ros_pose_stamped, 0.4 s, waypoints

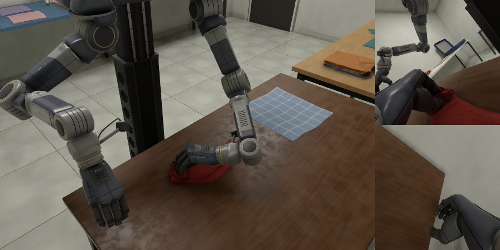R 465 -382 253, 0 0 -100, 100 0 0, 28, tips 15 25 124, 21 69 125, 4 68 125, -12 69 122, -28 71 109. L 356 -110 163, -43 -45 -79, 55 57 -62, 2, tips 14 -36 125, 21 -53 126, 4 -52 128, -13 -47 122, -28 -49 109. Base. Camera 927 -499 835, -65 47 -59, 60 80 -1
right_pose: {position: {x: 0.4648, y: -0.3822, z: 0.2526}, orientation: {x: 0.708, y: 0.706, z: -0.002, w: 0.001}}
right_gripper: {position: 0.0281}
right_thumb: {thumb_x: 0.0148, thumb_y: 0.0254, thumb_z: 0.1244}
right_index: {index_x: 0.0213, index_y: 0.0685, index_z: 0.1249}
right_middle: {middle_x: 0.0036, middle_y: 0.0684, middle_z: 0.1249}
right_ring: {ring_x: -0.0121, ring_y: 0.0686, ring_z: 0.1219}
right_little: {little_x: -0.0275, little_y: 0.0711, little_z: 0.1095}
left_pose: {position: {x: 0.3564, y: -0.1098, z: 0.1631}, orientation: {x: -0.353, y: -0.877, z: 0.303, w: 0.121}}
left_gripper: {position: 0.0018}
left_thumb: {thumb_x: 0.0144, thumb_y: -0.0358, thumb_z: 0.1253}
left_index: {index_x: 0.0208, index_y: -0.0529, index_z: 0.1263}
left_middle: {middle_x: 0.0042, middle_y: -0.0523, middle_z: 0.1277}
left_ring: {ring_x: -0.0129, ring_y: -0.0475, ring_z: 0.1219}
left_little: {little_x: -0.0277, little_y: -0.0486, little_z: 0.1088}
base: {forward: 0.0000, left: 0.0000, turn_left: 0.000}

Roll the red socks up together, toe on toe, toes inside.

right_pose: {position: {x: 0.4650, y: -0.3824, z: 0.2524}, orientation: {x: 0.708, y: 0.707, z: -0.002, w: 0.001}}
right_gripper: {position: 0.0284}
right_thumb: {thumb_x: 0.0148, thumb_y: 0.0255, thumb_z: 0.1244}
right_index: {index_x: 0.0213, index_y: 0.0686, index_z: 0.1249}
right_middle: {middle_x: 0.0037, middle_y: 0.0682, middle_z: 0.1246}
right_ring: {ring_x: -0.0121, ring_y: 0.0686, ring_z: 0.1218}
right_little: {little_x: -0.0281, little_y: 0.0707, little_z: 0.1094}
left_pose: {position: {x: 0.3622, y: -0.1052, z: 0.1647}, orientation: {x: -0.360, y: -0.893, z: 0.249, w: 0.101}}
left_gripper: {position: 0.0085}
left_thumb: {thumb_x: 0.0155, thumb_y: -0.0318, thumb_z: 0.1242}
left_index: {index_x: 0.0209, index_y: -0.0619, index_z: 0.1252}
left_middle: {middle_x: 0.0041, middle_y: -0.0635, middle_z: 0.1276}
left_ring: {ring_x: -0.0129, ring_y: -0.0617, ring_z: 0.1220}
left_little: {little_x: -0.0288, little_y: -0.0650, little_z: 0.1100}
base: {forward: -0.0002, left: 0.0002, turn_left: 0.000}
